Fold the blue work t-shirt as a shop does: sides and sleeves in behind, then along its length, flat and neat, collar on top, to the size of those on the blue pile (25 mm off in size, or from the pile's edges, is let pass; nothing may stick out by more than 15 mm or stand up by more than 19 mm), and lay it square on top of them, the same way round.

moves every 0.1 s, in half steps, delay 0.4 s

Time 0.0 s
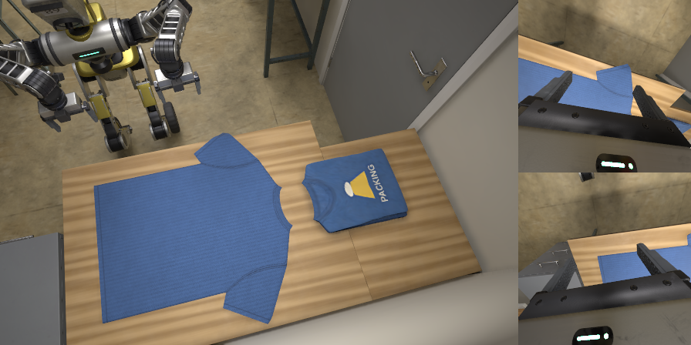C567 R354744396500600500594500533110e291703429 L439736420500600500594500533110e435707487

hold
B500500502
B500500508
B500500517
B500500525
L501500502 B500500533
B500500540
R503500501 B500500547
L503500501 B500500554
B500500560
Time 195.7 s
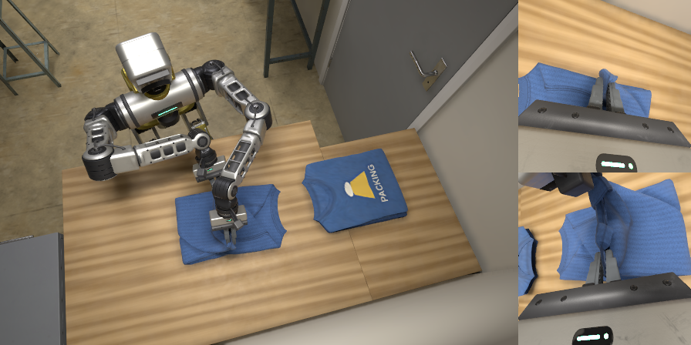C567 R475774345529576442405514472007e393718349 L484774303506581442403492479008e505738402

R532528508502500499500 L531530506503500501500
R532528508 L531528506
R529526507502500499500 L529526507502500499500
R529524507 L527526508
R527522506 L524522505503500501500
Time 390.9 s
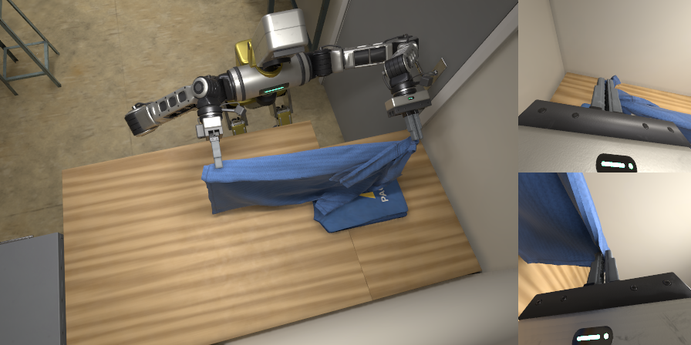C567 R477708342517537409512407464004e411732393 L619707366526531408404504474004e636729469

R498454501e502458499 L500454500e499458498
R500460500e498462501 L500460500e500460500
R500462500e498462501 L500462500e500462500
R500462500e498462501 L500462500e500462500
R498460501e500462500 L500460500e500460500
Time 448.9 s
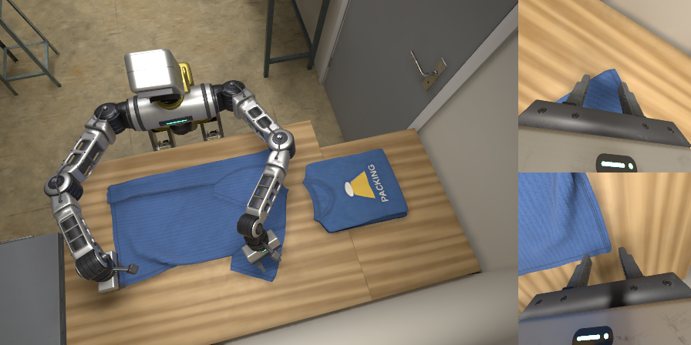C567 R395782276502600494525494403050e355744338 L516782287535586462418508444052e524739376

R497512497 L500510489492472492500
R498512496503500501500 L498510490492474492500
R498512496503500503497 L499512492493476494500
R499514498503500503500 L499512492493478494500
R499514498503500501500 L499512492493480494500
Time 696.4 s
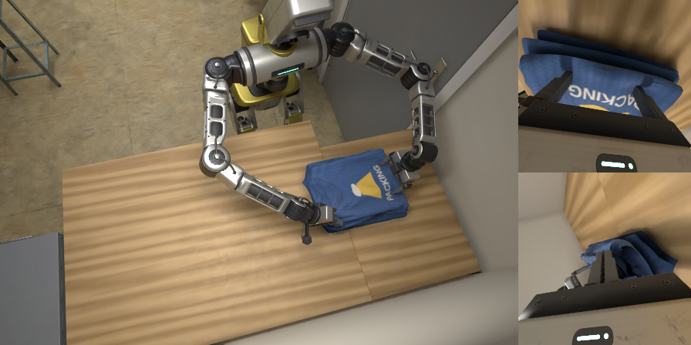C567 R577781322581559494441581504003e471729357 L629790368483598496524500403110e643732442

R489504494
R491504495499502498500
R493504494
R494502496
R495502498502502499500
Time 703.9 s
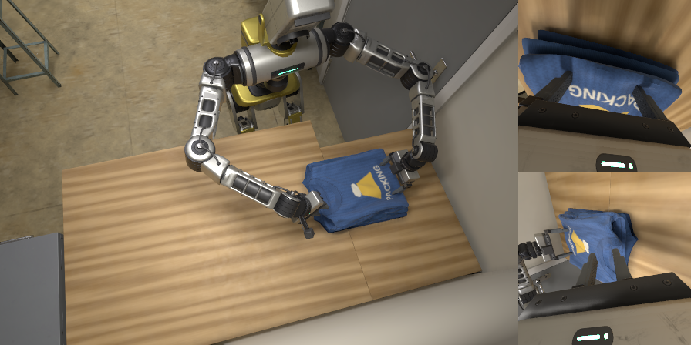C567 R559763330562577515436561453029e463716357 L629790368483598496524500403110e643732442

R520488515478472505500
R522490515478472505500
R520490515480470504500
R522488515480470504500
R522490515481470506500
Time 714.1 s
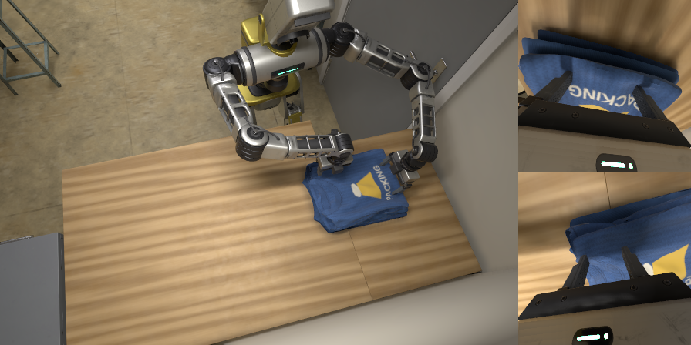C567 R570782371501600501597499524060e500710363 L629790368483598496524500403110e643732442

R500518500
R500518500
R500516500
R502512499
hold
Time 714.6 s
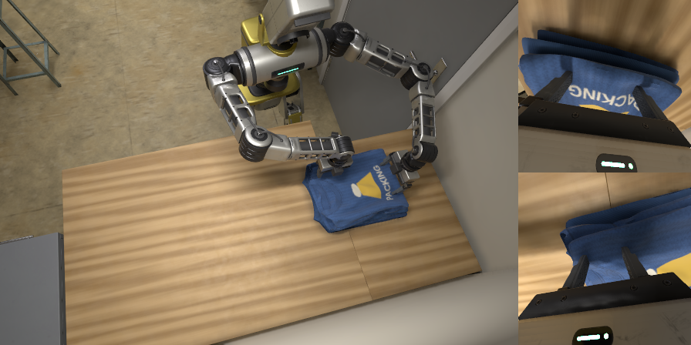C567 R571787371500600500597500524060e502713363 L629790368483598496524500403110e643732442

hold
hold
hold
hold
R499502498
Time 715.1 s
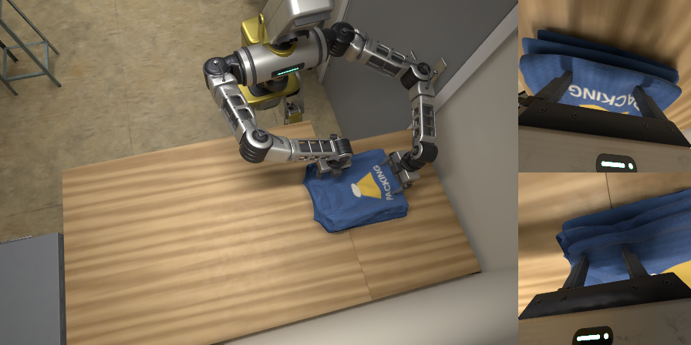C567 R571790371500600500597500524060e502714363 L629790368483598496524500403110e643732442

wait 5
R501504497
hold
R501504502
R498504505
R496504506
R497502508
R497504508
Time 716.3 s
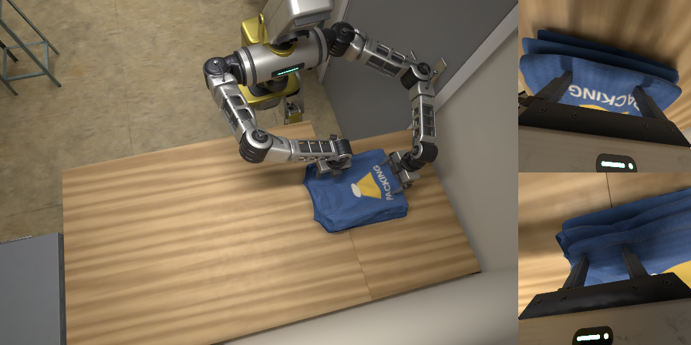C567 R571790371500600500597500524060e502714363 L629790368483598496524500403110e643732442

R497504508
R497504508
R496504511
R496504511
R496504511
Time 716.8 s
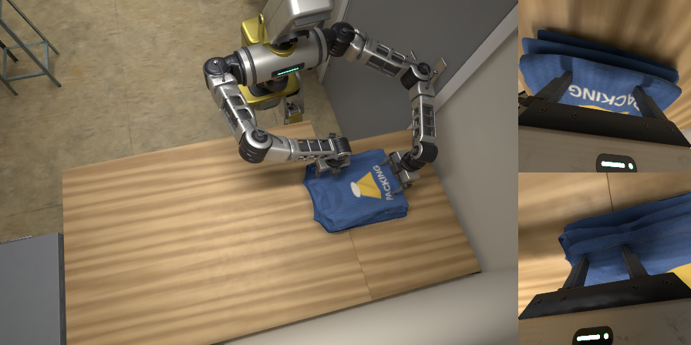C567 R570790372500600499597500524060e502714363 L629790368483598496524500403110e643732442

R495504509
R495504509
R496504511
R496506511
hold
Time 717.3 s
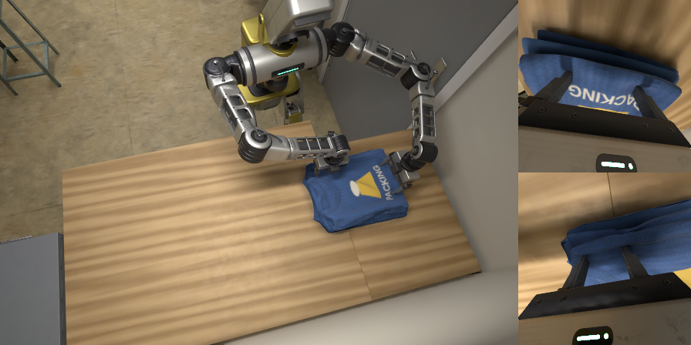C567 R569790374500600499597500524060e502714363 L629790368483598496524500403110e643732442

hold
R499504503
hold
hold
hold
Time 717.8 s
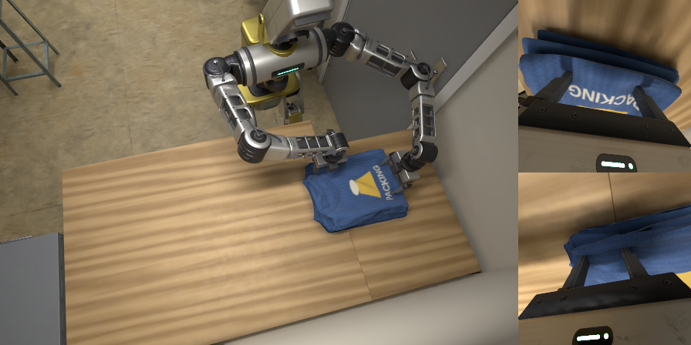C567 R568791376500600499597500524060e501713363 L629790368483598496524500403110e643732442

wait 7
R501494502
R499488503
R499482503
R500478500
R502478499
R502480499500500500495
R505484502
R510488509503500501479
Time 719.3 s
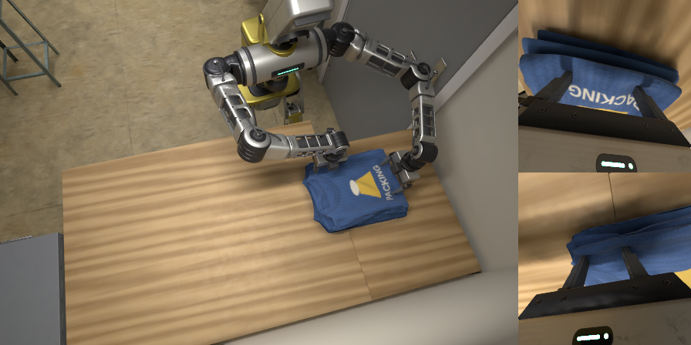C567 R568787377500600500597500524060e501711363 L629790368483598496524500403110e643732442

R526492524
R539494535500500500482
R543494538500500500500
R539496533
R524502520
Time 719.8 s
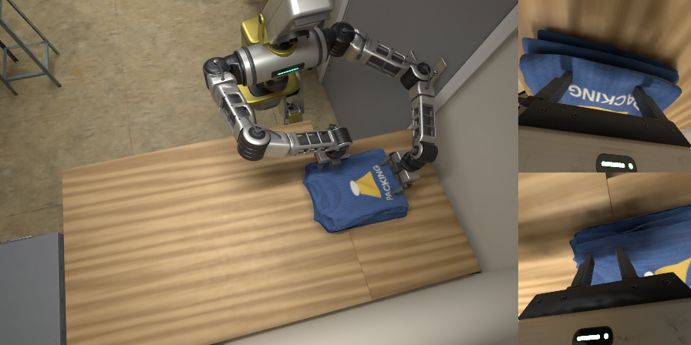C567 R569783377500600500597500524033e501710363 L629790368483598496524500403110e643732442

R509508507
R502516499
R500522500
R500526500
R500528500
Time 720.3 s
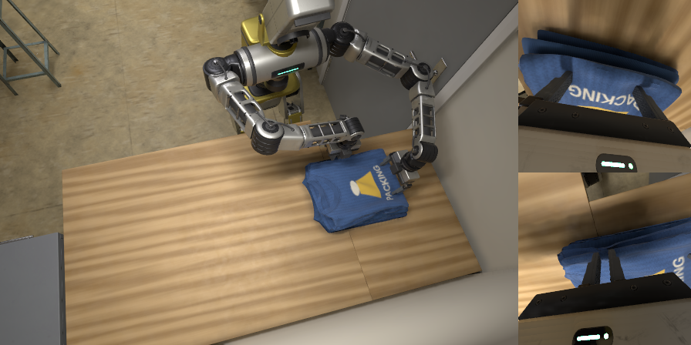C567 R579782386499600501597500524015e511710368 L629790368483598496524500403110e643732442

R502526499500500500497
R502524499
hold
hold
R500502500
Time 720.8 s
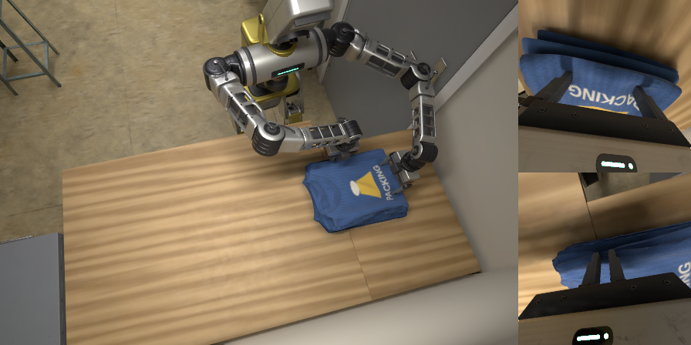C567 R579787386500600501597500524015e512714368 L629790368483598496524500403110e643732442

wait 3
R499504498
R499506498
hold
R502506499
R497506499500500500512
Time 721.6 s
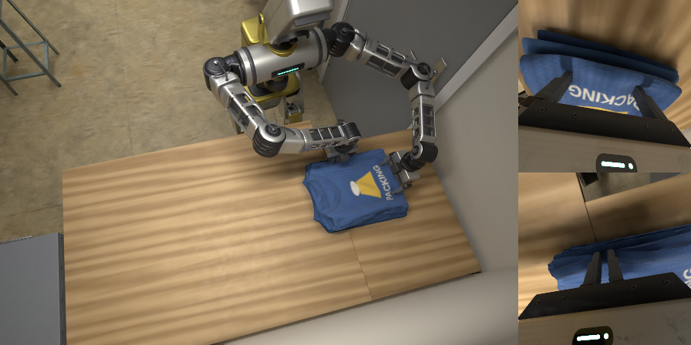C567 R579790386500600501597500524012e512715369 L629790368483598496524500403110e643732442

R492506497
R489508496501500502518
R487508495
R487508495500500500511
R485508496
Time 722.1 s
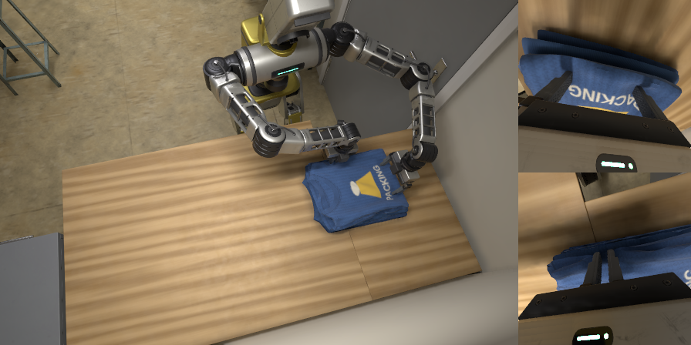C567 R579791386500600501597500524017e512715368 L629790368483598496524500403110e643732442

R487508495501502502512
R484508494
R484508494501500502511
R484508494
R486508493499500503511
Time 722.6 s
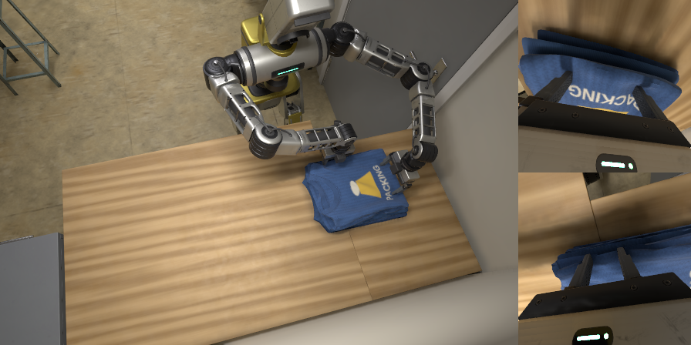C567 R576791386501600501597499524045e509715367 L629790368483598496524500403110e643732442

R484508494
R486510493501500502511
R484510494
R486508493499500503511
R483508492499500503500
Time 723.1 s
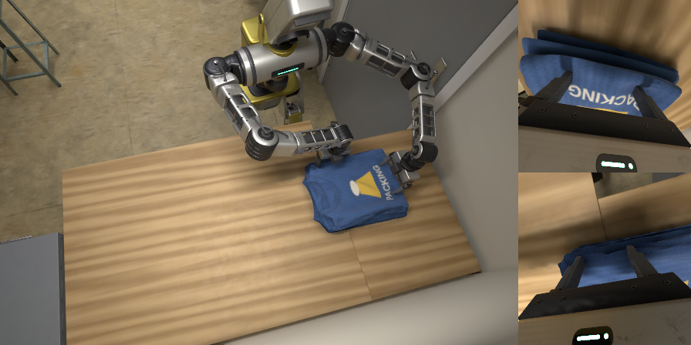C567 R573791385500600501597500524077e506715365 L629790368483598496524500403110e643732442

R486508493499500503511
R484510494
R489510496
hold
hold
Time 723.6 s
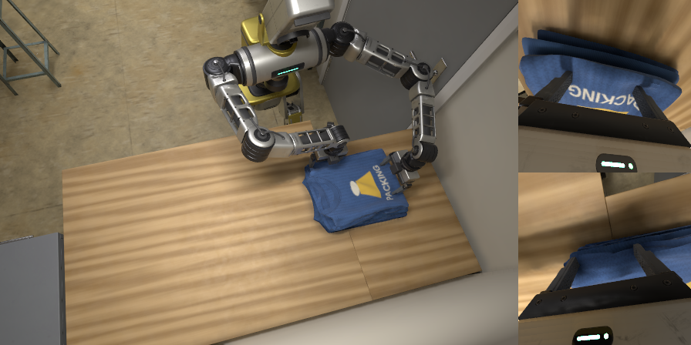C567 R569792384500600501597500524109e503714364 L629790368483598496524500403110e643732442

hold
R497496497501500502500
R494488496500502504500
R496482495
R499476498
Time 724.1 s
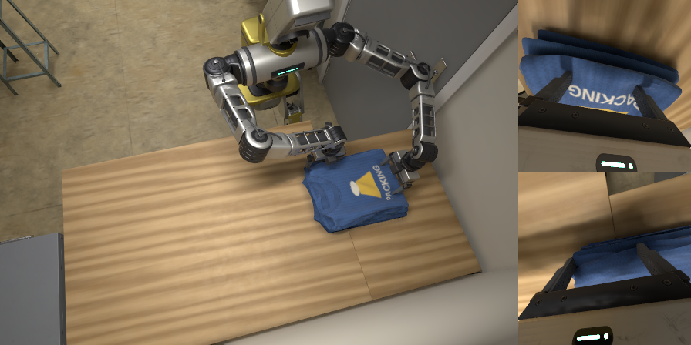C567 R568792384501600501597499525110e502714363 L629790368483598496524500403110e643732442

R499472498
R502472499500500500497
R503478501
R504484500500500500485
R512486497
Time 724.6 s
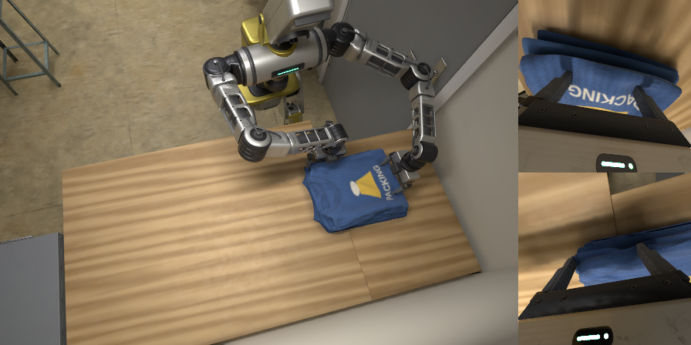C567 R567786383499600501597500524110e501711363 L629790368483598496524500403110e643732442

R521490498500500500472
R530492498
R536494497501500502472
R538496497
R538498497498500501478
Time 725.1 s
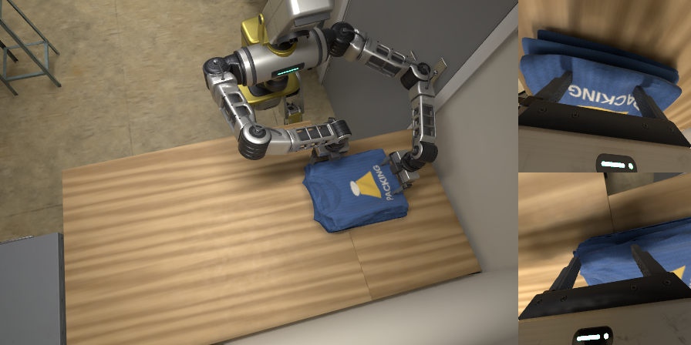C567 R569782383500600501597500524077e501709364 L629790368483598496524500403110e643732442

R536500497
R531502497
R517502499500502500500
hold
R502500499
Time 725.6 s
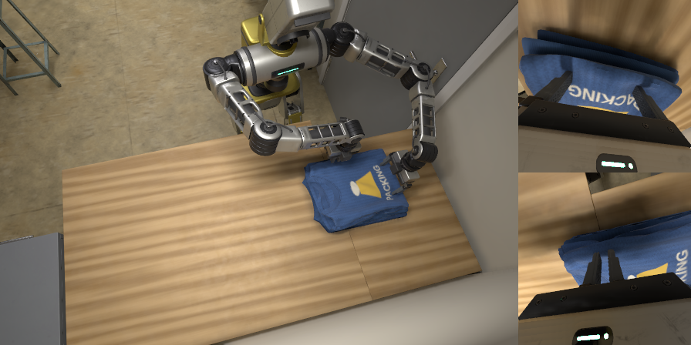C567 R578780382498600500597501524014e509710367 L629790368483598496524500403110e643732442

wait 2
R500506500
R500512500
R498518501
R498520501499498498500
R497522499
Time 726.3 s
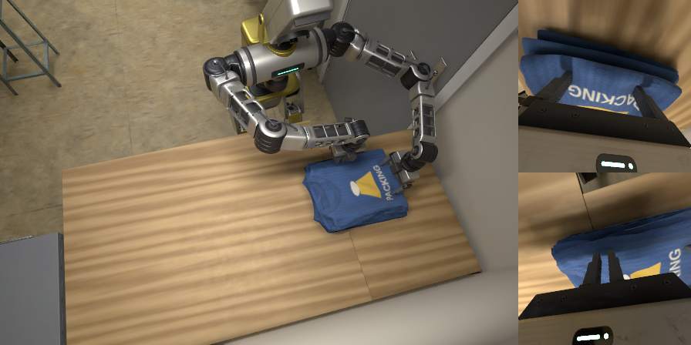C567 R581780382498600500597501523014e513711370 L629790368483598496524500403110e643732442

R497524499
R500524500502500499500
R501520502
R500518500
R498516501
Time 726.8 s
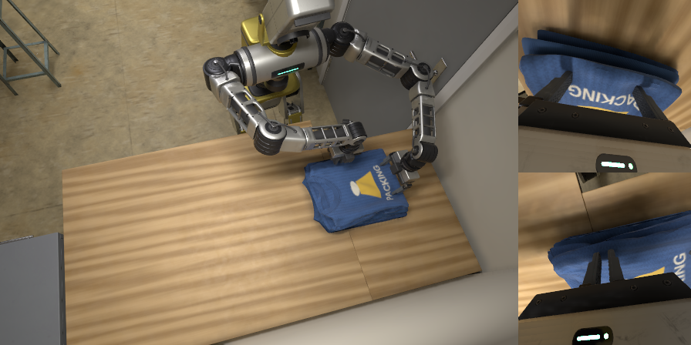C567 R581785382499600500597501524014e513713369 L629790368483598496524500403110e643732442

R500508500499500498500
hold
R499502498
hold
hold
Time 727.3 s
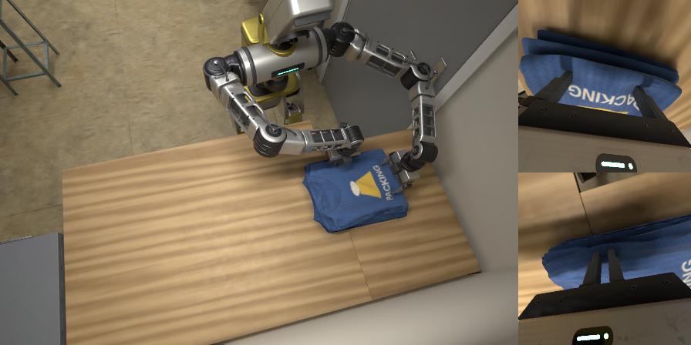C567 R581790383500600500597500524014e512716369 L629790368483598496524500403110e643732442

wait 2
R500506500
R502508499
R502510499
R497508499501500502511
R492508497
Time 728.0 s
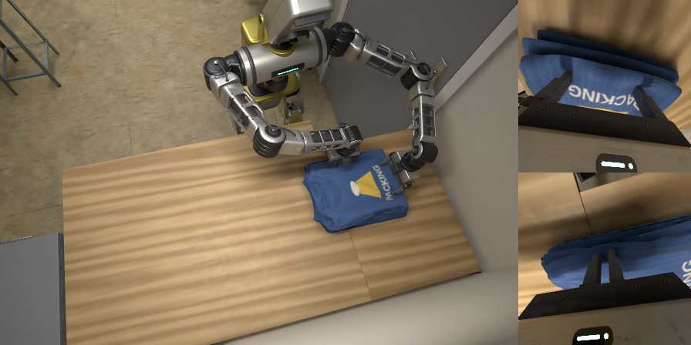C567 R581790383501600500597499524014e512716369 L629790368483598496524500403110e643732442

R489508496500500500511
R487508495
R487508495500500500512
R486508493
R486508493501500502511
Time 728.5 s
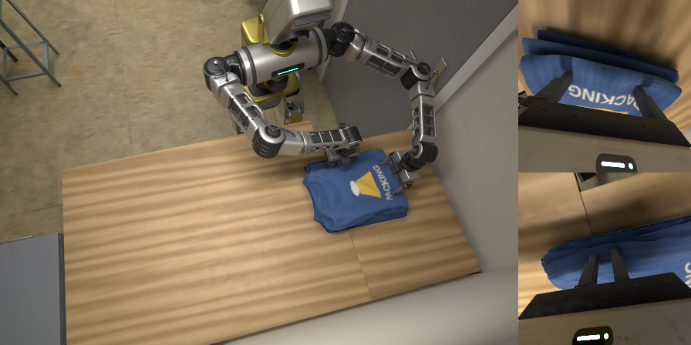C567 R579791382501600500597499524034e511716368 L629790368483598496524500403110e643732442

R484508494
R486508493499500503511
R486510493
R486510493501500502511
R483508492
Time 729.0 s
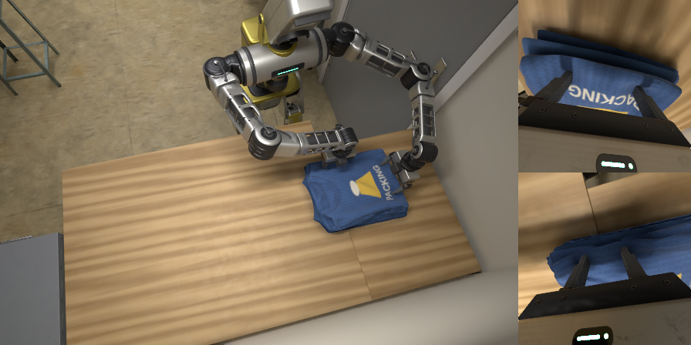C567 R577791382501600500597499524056e509716367 L629790368483598496524500403110e643732442

R486510493499500503511
R484510494
R484510494500500500512
R483510492
R486510493501502502511
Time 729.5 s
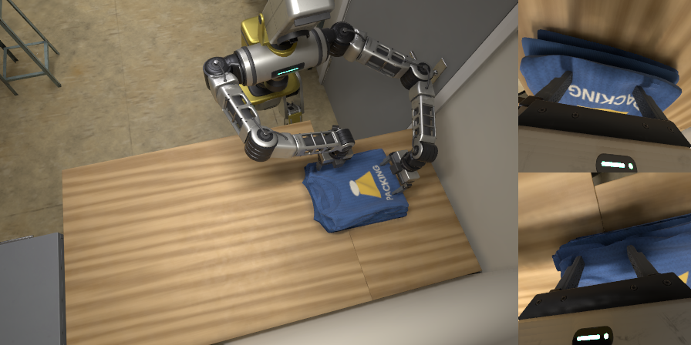C567 R574791380501600500597499524087e506715365 L629790368483598496524500403110e643732442

R484510494
R487510495
R491510495499500503500
R494510496
hold
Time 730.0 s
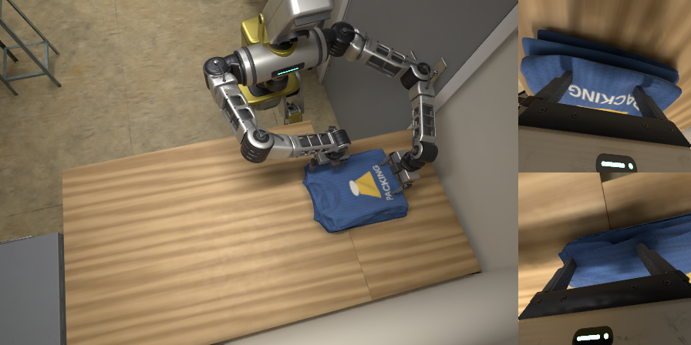C567 R571791380501600500597499524109e503715364 L629790368483598496524500403110e643732442

hold
R494504496 L501504502
R494500496 L501498502
R497494497 L500492500
R497488499 L502486499
R500484500 L502484499
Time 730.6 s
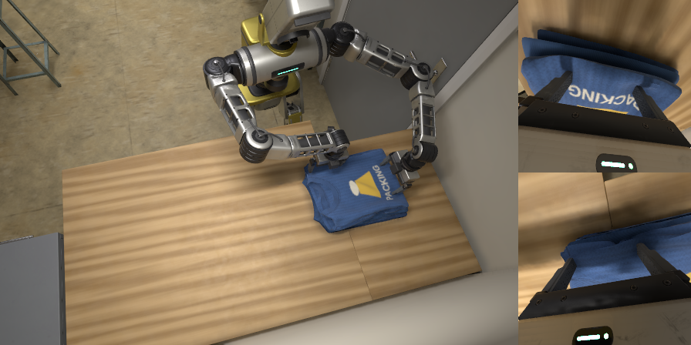C567 R570791379501600500597499524110e502714363 L629790368483598496524500403110e643731442

R500484500 L500482500
R500482500 L500480500
R500482500 L500480500
R502482499 L500480500
R500482500 L500480500
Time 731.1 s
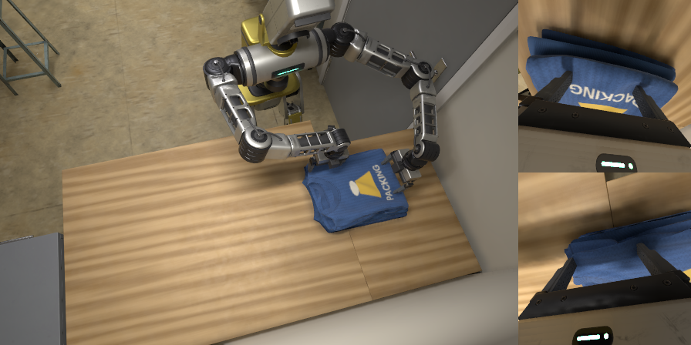C567 R569788379500600500597500524110e502713363 L630787368483598496524500403110e643731442

R500480500 L500482500
R500482500 L500484500
R500484500 L500486500
R500486500 L500488500
R500486500 L499490498500502500500
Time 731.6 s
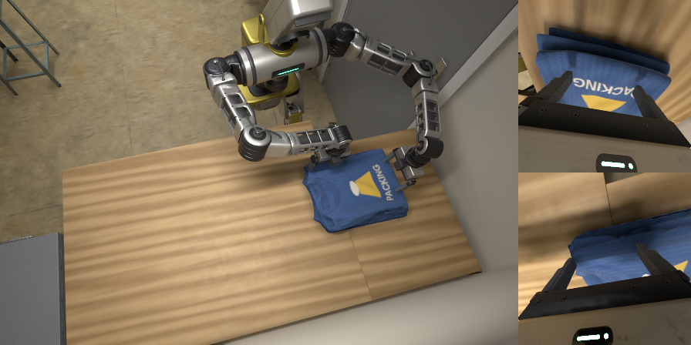C567 R569783379500600500597500524110e501711363 L629782368483598496524500403110e643728442

R499488498501500497500 L498490496498504501500
R497488497 L496490495497506499500
R497488497501500497500 L493490494499506498495
R494488496500502496500 L492492492497510499500
R493488494501502493500 L492492491497512497496
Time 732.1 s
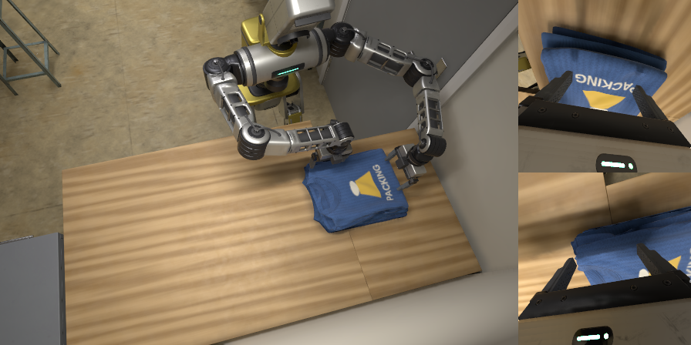C567 R569779379500600500597500524110e501708363 L629778368483598496523500403110e643727442

R492486492501502493500 L488492488497514497500
R490486491500502491500 L487492484497518497495
R487488490502502490500 L486492482496520495500
R487488490501502488500 L483492481494522496493
R486490489501502488500 L482492479494524496500
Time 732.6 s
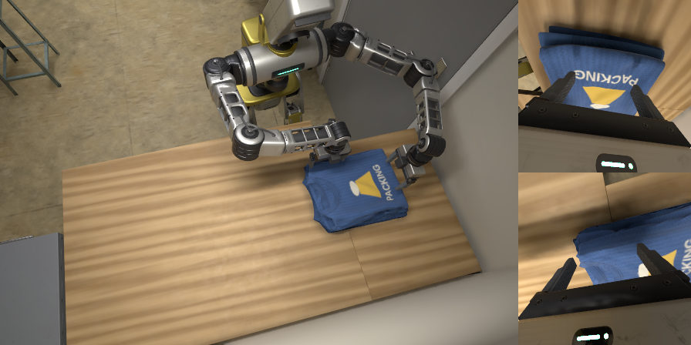C567 R568775378505600501597495523110e496707362 L627775366484599495514497401100e643726441

R484490488503504488500 L481492478493526494493
R483490486503504486500 L479494477495528493500
R483490486503504486500 L478494475495530493492
R481492486503504486500 L477494473494530492500
R481492486504504483500 L477494473492532492492
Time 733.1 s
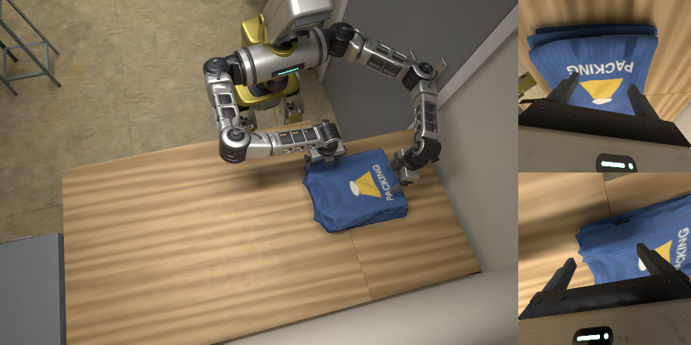C567 R564772375515599502597485521110e487706359 L623773361487599493493492401081e641725436

R480492485504504483500 L475494472492534492500
R479492483504504483500 L474496470494534492492
R479494483504502483500 L474498470494534492500
R478494484504502483500 L474498470494534492491
R478494485504504483500e446510506 L476496469496534491500
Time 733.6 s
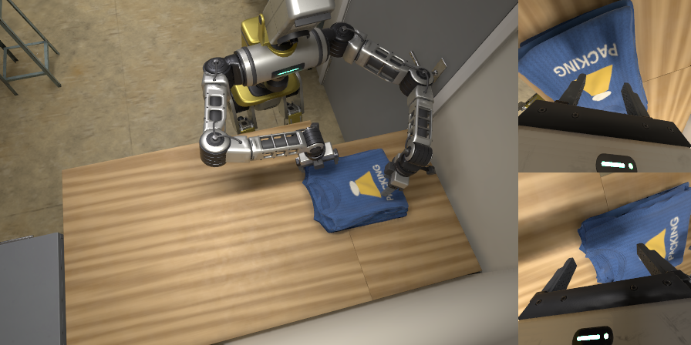C567 R559769371531595504594468516110e471708357 L616771353492599490461488409065e636724428

R480496485505504482500e447514508 L474496470496536491492
R480498485505504482500e448516510 L474496470494536492500
R480496485504504483500 L476498471496534491493
R480496485504504483500 L477498473496532491500
R480498485504502485500 L475500474496532491492
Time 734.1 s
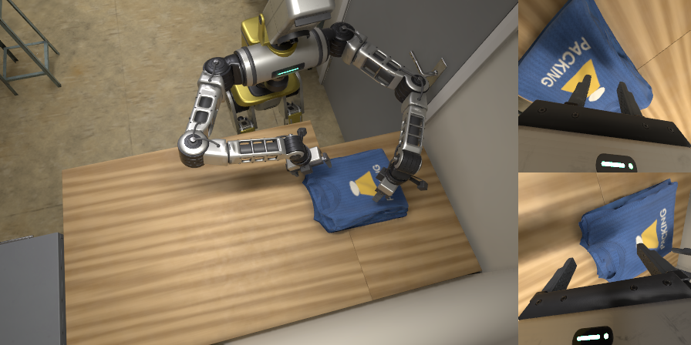C567 R553767366547588506587453511110e455712358 L609770344496599488432489428040e630723420

R480500485504502485500 L475500474496530491500
R483500486504502485500 L478500475499528492494
R484498488504502485500 L481498476499528492500
R484498488503504488500 L481498476497526493495
R484500489504504489500 L482500479497524493500
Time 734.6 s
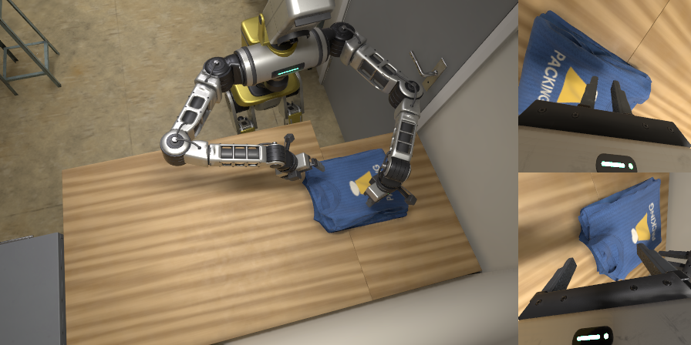C567 R548766362559581508580441507110e445716361 L603770337500599485414493450025e624722415

R487500490502502490500 L486500482499522494500
R492500492501500493500 L491500489500514496500
R499500498501500497500 L496500495499504498500
hold
hold
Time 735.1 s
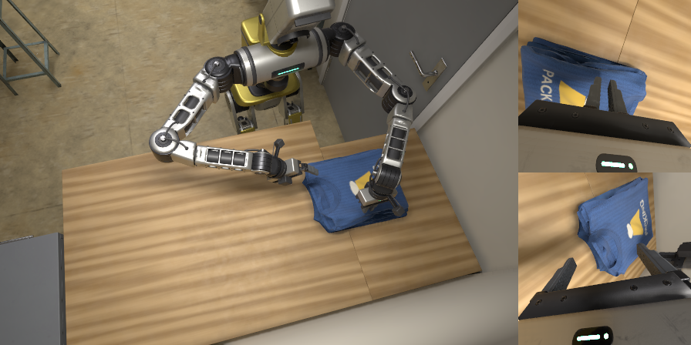C567 R543766358569572508572431503110e434721366 L597770331504599484403499475014e616721409

hold
hold
hold
R499500503
hold
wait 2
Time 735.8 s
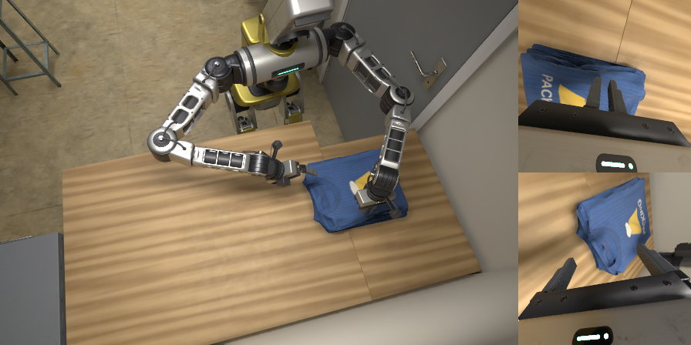C567 R543766358570571509571430502110e434722366 L597770330504598483403500477014e615721408

L491518504500494500500
L484534507500488500500
L480542509500486500500
L482538508500488500500
L488524503500492500500
hold
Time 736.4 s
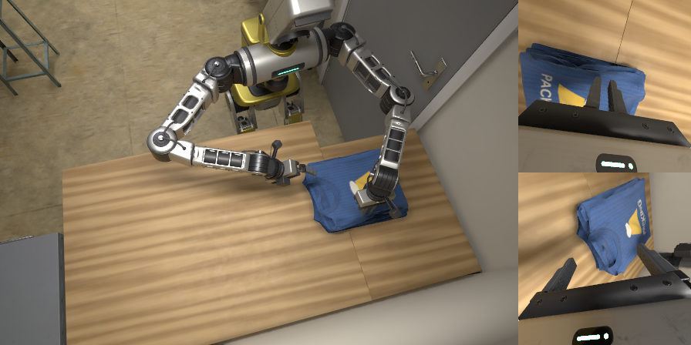C567 R543766359570571509571430502110e434722366 L596773331505598483404500474014e615722408

hold
hold
L500506500
L501512497
L502518495
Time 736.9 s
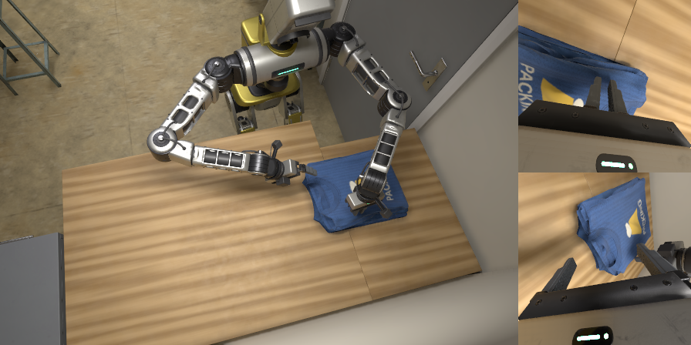C567 R543766359570571509571430502110e434722366 L593779332506598484406500466014e615725408

L502522495
L499524494
L501524493
L502524495
L502522495
L502520495
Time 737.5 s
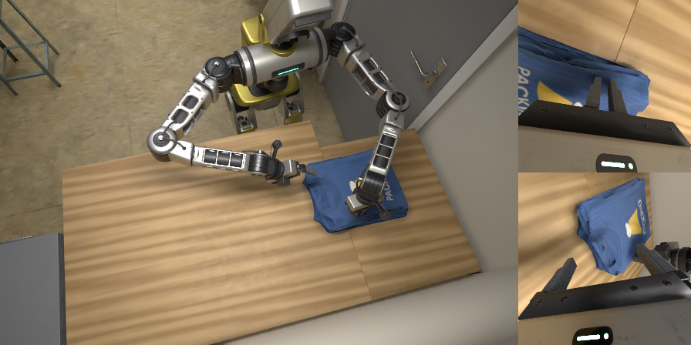C567 R543766359570571509571430502110e434722366 L593783331506599484406500466014e614727408

L500516496
L501510497
hold
hold
hold
